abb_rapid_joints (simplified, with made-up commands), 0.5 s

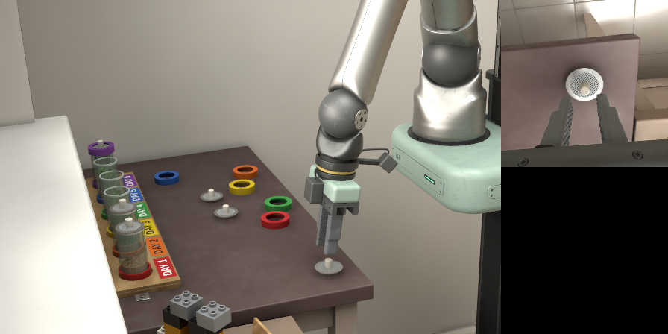R joints -52 33 -16 120 10 22 31, 413 274 52, 14 0 -99, 0 100 0, 26. Torso joints 479. Camera 842 1423 659, -24 -90 -36, -96 28 -5
MoveAbsJ [-52.3,33.0,-16.1,119.6,9.6,22.3,30.6], v10, fine, tool0;
g_MoveTo 25.8;
Set_torso [479.3];

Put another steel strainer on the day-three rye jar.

MoveAbsJ [-51.2,35.4,-14.8,119.5,10.3,20.1,30.1], v40, fine, tool0;
